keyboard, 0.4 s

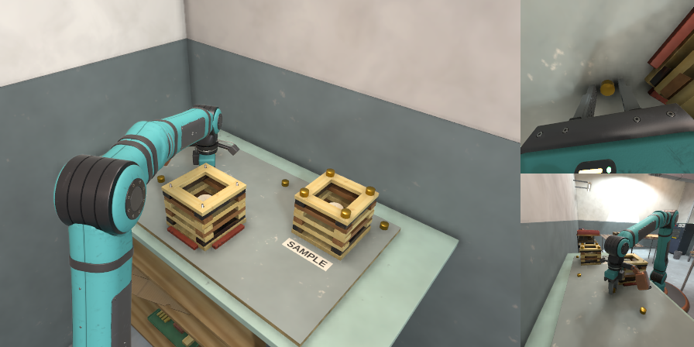R -146 759 1050, 0 100 0, 7 0 -100, 39. Base. Camera 789, 1 57 82, 100 -2 0

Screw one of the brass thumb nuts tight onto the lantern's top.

> f1 x39
